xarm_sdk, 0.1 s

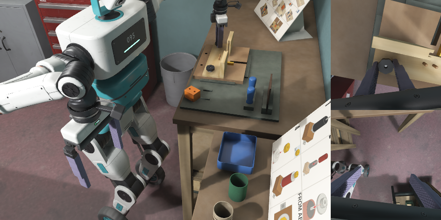R 346 -448 1101, 0 0 -100, 0 -100 0, 128. L 274 558 915, 0 1 -100, 54 -84 0, 38. Base. Camera 775 -795 1707, -41 64 -65, 87 48 -7
right.set_servo_cartesian([346.1, -448.1, 1101.2, -180.0, 0.0, 0.0])
right.set_gripper_position(850)
left.set_servo_cartesian([273.5, 557.9, 915.0, -179.9, -0.3, 32.8])
left.set_gripper_position(253)
base.move(0.0, 0.0, 0.0)

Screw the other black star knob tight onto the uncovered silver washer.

right.set_servo_cartesian([346.2, -448.2, 1100.8, -180.0, 0.0, 0.0])
left.set_servo_cartesian([273.7, 557.1, 915.1, -179.9, -0.3, 15.8])
left.set_gripper_position(196)
base.move(-0.2, 0.0, 0.0)
